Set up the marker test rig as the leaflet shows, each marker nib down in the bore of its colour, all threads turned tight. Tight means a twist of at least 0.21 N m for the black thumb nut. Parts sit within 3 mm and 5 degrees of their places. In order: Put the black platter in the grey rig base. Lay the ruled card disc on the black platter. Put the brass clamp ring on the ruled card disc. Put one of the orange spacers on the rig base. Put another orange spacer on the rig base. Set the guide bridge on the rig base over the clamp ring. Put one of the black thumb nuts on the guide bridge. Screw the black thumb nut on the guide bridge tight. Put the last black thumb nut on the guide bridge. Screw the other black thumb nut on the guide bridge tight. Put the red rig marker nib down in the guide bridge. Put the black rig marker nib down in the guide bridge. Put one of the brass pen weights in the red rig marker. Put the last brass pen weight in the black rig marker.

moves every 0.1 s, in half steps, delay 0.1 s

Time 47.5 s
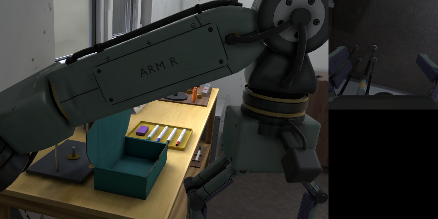C519 R531563331500600500599500511120e451543334

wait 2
B501498501
B502495502
B503492504
B505489505
B506487506
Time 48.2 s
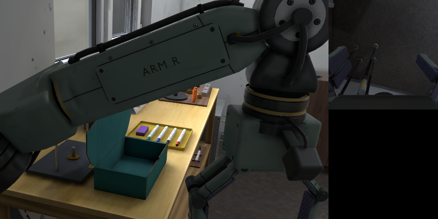C519 R532563332500600500599500511120e451543334

B507485507
B507482509
B508479510
B509477511
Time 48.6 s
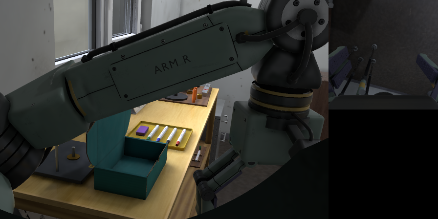C519 R535563337500600500599500513120e454543337

B511475511
B512473513
B513471514
B514469515
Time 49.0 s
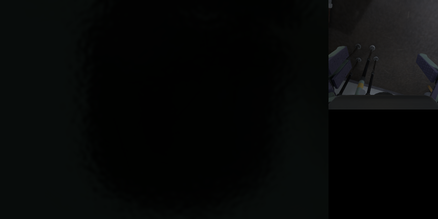C519 R540563344500600500599500516120e459543342

B515467515
B515465516
B515464517
B516462519
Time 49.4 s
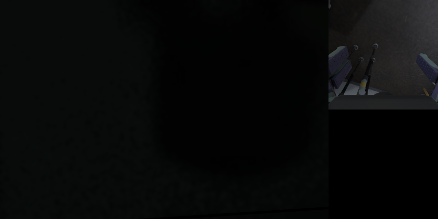C519 R546563355500600500598500521120e465543349

B518460519
B518459519
B519457520
B519456521
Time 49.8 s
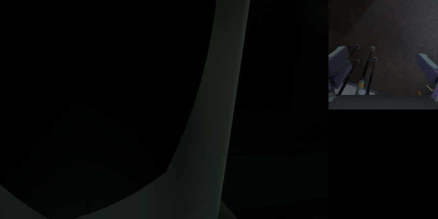C519 R552563368500600500597500526120e472543357

B520455521
B520453522
B521453522
B521453522
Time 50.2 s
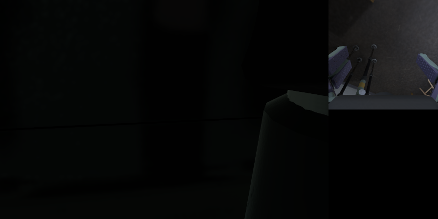C519 R558563383500600500595500532120e480543368

B522452523
B521452523
B521452523
B521452523
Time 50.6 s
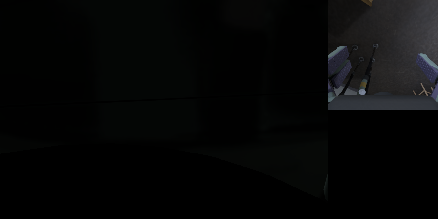C519 R564563399500600500592500538120e487543379

B522451524
B522451523
B521453522
B521453522
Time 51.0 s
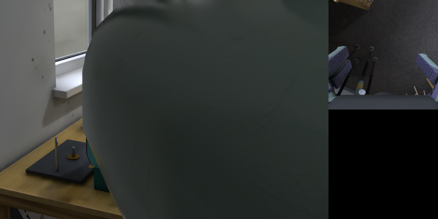C519 R569563416500600500590500544120e493543391

B520454522
B520454522
B520454522
B519455521
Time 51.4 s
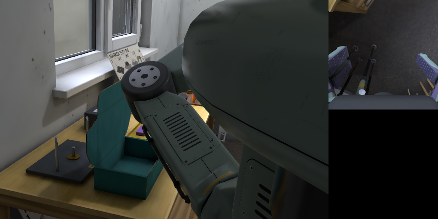C519 R573563433500600500587500550120e498543403

B518458520
B519458520
B518460519
B517461518
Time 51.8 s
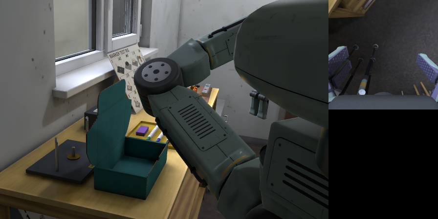C519 R575563448500600500584500555120e503543414

B516462518
B515465517
B515467516
B514468515
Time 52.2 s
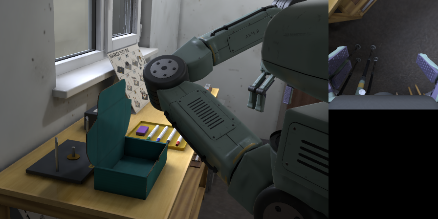C519 R577563462500600500581500559120e506543424

B513470514
B512472513
B511475512
B510477511
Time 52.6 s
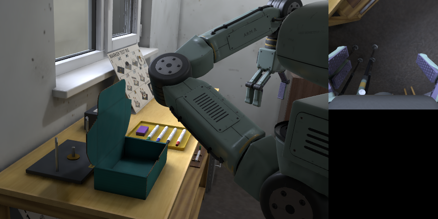C519 R577563473500600500578500562120e508543432

B508480510
B508481509
B507484507
B506486506
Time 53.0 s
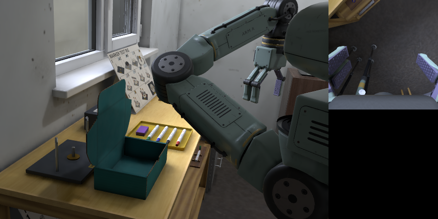C519 R577563481500600500576500564120e509543438

B504489505
B503492504
B502495503
B502497501
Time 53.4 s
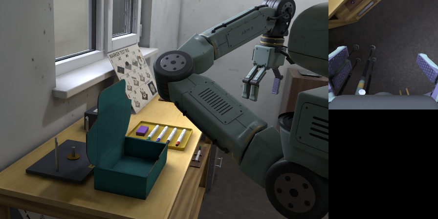C519 R578563485500600500575500566120e510543441

hold
B501498501
B501496503
B503492504
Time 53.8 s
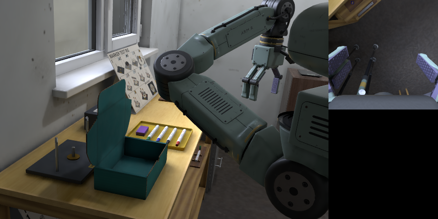C519 R577563486500600500575500566120e510543442

B505489505
B506487506
B506485507
B507483508
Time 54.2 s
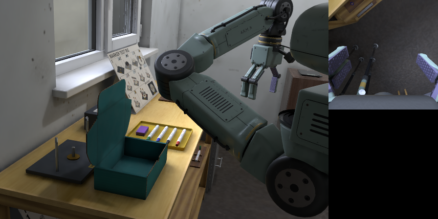C519 R577563489500600500574500567120e511543444

B508480509
B510478510
B511475512
B512473513
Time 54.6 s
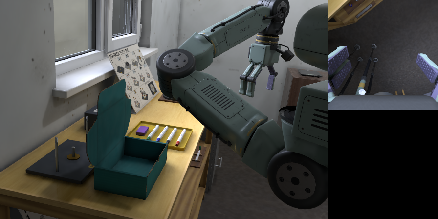C519 R577563496500600500573500569120e512543449

B512471514
B513469514
B514468515
B515466516
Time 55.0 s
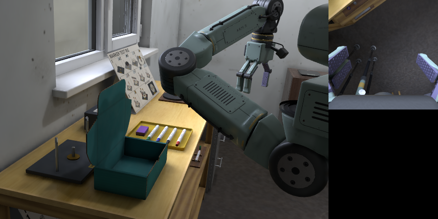C519 R576563506500600500570500571120e513543457

B516463518
B517462518
B518460519
B518459520
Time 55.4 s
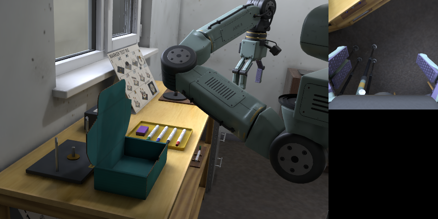C519 R575563519500600500566500575120e514543467

B519458520
B519457521
B520455521
B520454522
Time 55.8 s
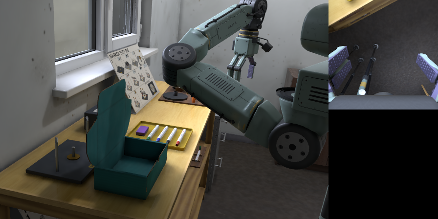C519 R572563534500600500562500578120e514543479

B520454522
B521453523
B522452523
B522452523
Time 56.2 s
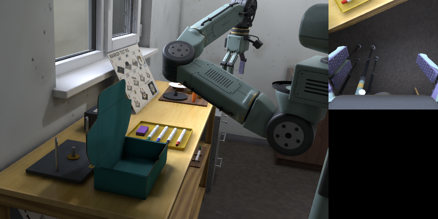C519 R568563551500600500557500582120e514543492

B521452523
B521452523
B521452522
B521452522
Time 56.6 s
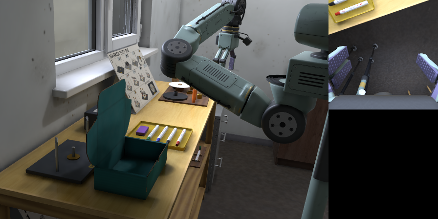C519 R563563568500600500551500586120e512543505

B521452523
B521452523
B522452523
B521454522
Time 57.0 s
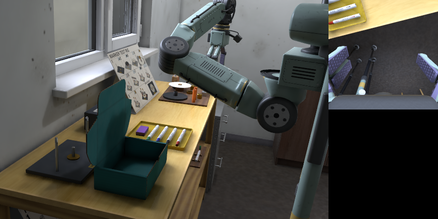C519 R557563584500600500545500589120e511543518

B521454522
B519456521
B519457521
B518458520
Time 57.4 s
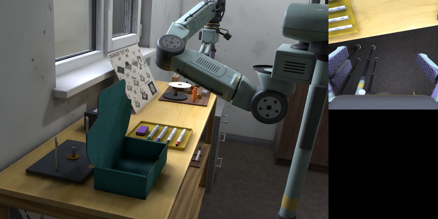C519 R549563600500600500540500592120e508543531

B518458520
B518459519
B517462518
B517463518
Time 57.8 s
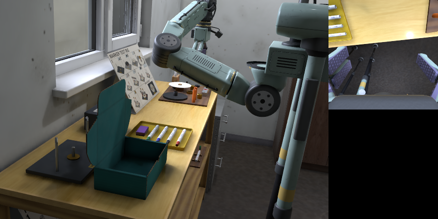C519 R543563613500600500535500594120e505543542

B515465517
B514467516
B513468515
B513470514
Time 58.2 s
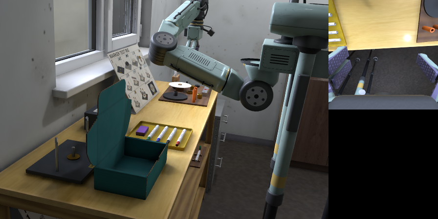C519 R536563624500600500530500595120e501543551

B512472513
B511475512
B510478511
B509480510
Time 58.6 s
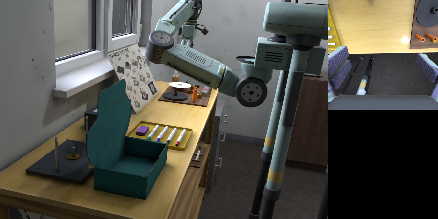C519 R530563633500600500526500596120e499543559

B508482508
B507484507
B506487506
B504489505
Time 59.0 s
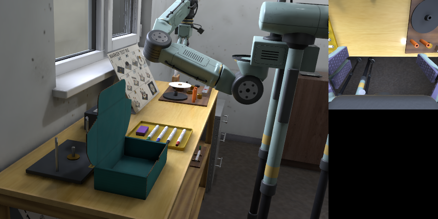C519 R526563638500600500524500597120e496543563

B503492504
B502494503
hold
hold
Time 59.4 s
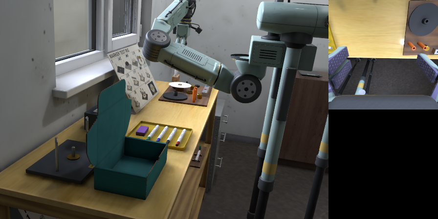C519 R524563641500600500523500597120e495543566

hold
R501508510500500500460e503488497
R500520523500500500460e509472495
R500538544500500500460e514464504
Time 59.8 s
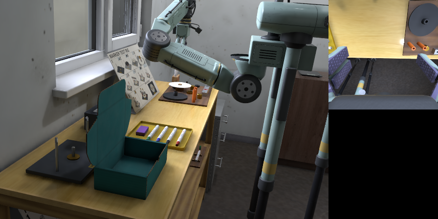C519 R524563641500600500523500597119e496542566

R499552561500500500460e512484528
R501562575500500500460e510510549
R502570580502500499460e507530562
R501572583502500499460e510532566
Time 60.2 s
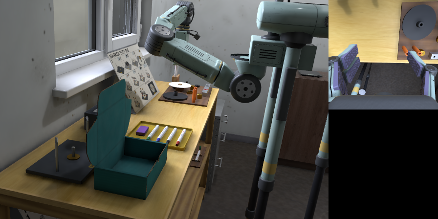C519 R524573653500600499523501597088e498539571

R501570583502500499463
R501572583
R503574582
R502574579
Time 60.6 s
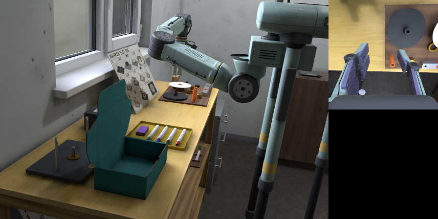C519 R524588670501600499522501597051e501546585

R501576575e523538560
R501572562e522530548
R501564548
R502548529
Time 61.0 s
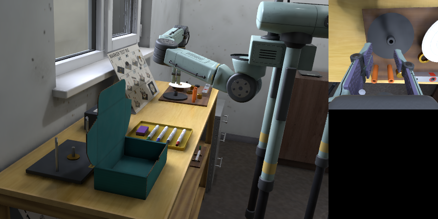C519 R524603684501600499522501597042e505553597

R502532514
R499514504
R501506502
hold
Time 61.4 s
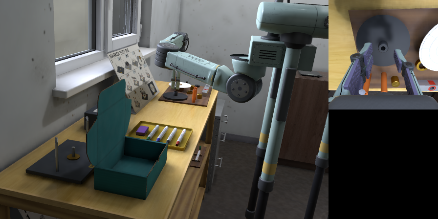C519 R524610688500600500523500597042e507557600

hold
R499514498501500502500
R499530498
R500542500
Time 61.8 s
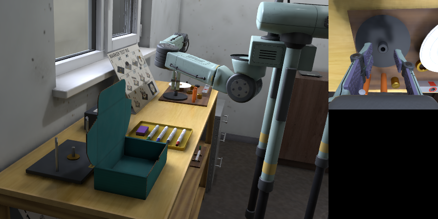C519 R524612688500600500522500597042e506558600

R501542502
R502532499
R499520498
R500510500
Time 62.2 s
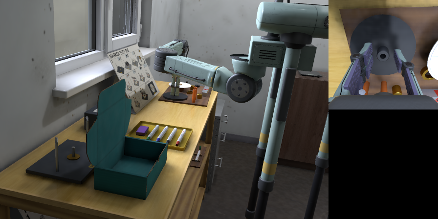C519 R524619688500600500523500597042e506562600

R500504500
hold
R500500500500500500470
hold
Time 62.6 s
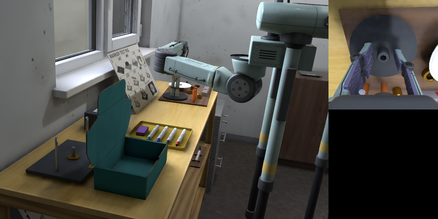C519 R524620688500600500523500597042e506563600

hold
hold
hold
hold
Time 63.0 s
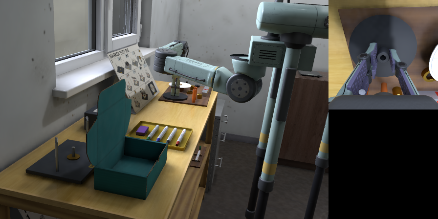C519 R524620688500600500523500597023e506563600

hold
hold
R500484500e502484499
R498466499
R484436494
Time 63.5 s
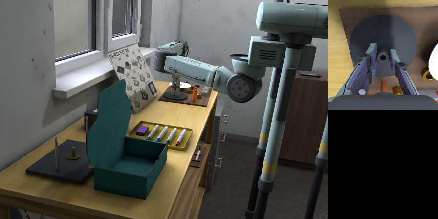C519 R524619688500600500523500597023e506562600

R469414486
R454406478e494454479
R445404474e494448473
R440406471
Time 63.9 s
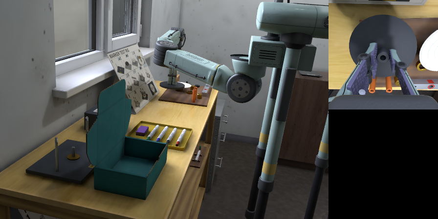C519 R517602685500600500523500597023e505555597

R437410470
R435412471
R435408469
R437410470e509454487
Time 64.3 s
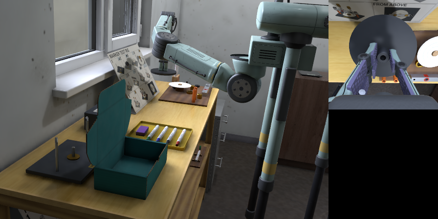C519 R504583679500600500523500597023e504546591

R437408470e513452494
R445416474e516458498
R456432477e515468502
R468452484e514476504
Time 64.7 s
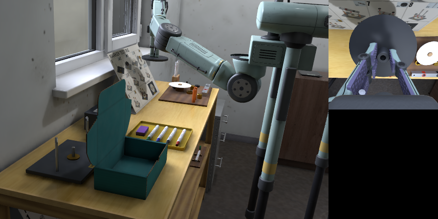C519 R492565673500600500523500597023e506537589

R481468491e510484506
R491484496
hold
hold
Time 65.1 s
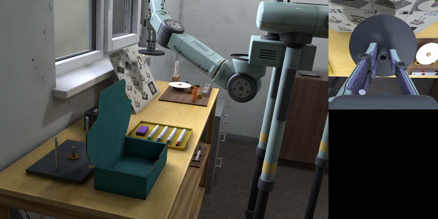C519 R489560671500600500523500597023e508534590

hold
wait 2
B500502500
B500505500
B500509500
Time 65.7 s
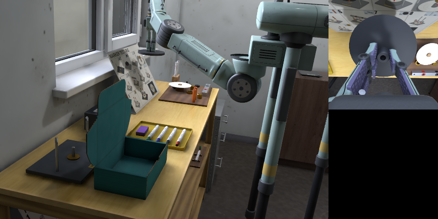C519 R488560671500600500523500597023e508534590

B500512500
B500514500
B500517500
B501519500
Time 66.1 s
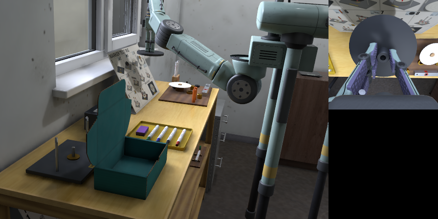C519 R487560666500600500523500597023e507534585

B501522500
B501525500
B500528500
B500530500
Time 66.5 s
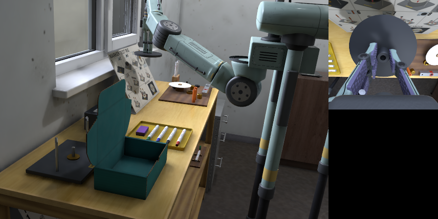C519 R485560657500600500523500597023e505534577

B500531500
B501534499
B501536499
B501538500
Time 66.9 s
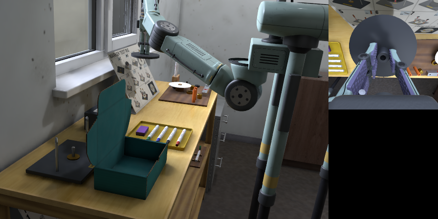C519 R482560644500600500523500597023e502534565

B500539500
B500541500
B500543499
B501544500
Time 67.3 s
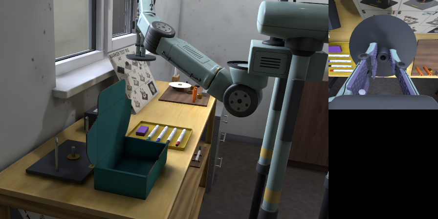C519 R478560628500600500523500597023e498534549

B501546500
B501546500
B501547499
B501547499
